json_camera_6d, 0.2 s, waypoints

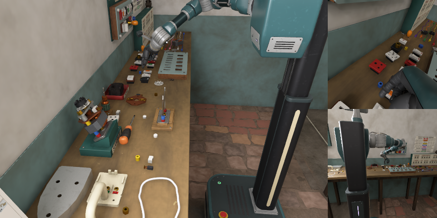R -116 -248 1372, -36 83 41, -17 -50 85, 14, tips 15 26 125, 15 68 126, 7 43 74, -10 40 66, -22 39 60. Base. Camera 1375, 0 -86 -51
{"arm": {"position": [-0.116, -0.248, 1.372], "rotation": [-0.917, -0.240, -0.318, -0.166, -0.495, 0.853], "gripper": 0.014, "thumb": [0.015, 0.026, 0.125], "index": [0.015, 0.068, 0.126], "middle": [0.007, 0.043, 0.074], "ring": [-0.010, 0.040, 0.066], "little": [-0.022, 0.039, 0.060]}, "base": [0.000, 0.000, 0.000]}

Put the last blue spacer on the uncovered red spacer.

{"arm": {"position": [-0.117, -0.264, 1.423], "rotation": [-0.922, -0.279, -0.269, -0.097, -0.504, 0.858], "gripper": 0.014, "thumb": [0.015, 0.026, 0.125], "index": [0.015, 0.068, 0.126], "middle": [0.007, 0.043, 0.074], "ring": [-0.010, 0.040, 0.066], "little": [-0.021, 0.039, 0.059]}, "base": [0.000, 0.000, 0.000]}
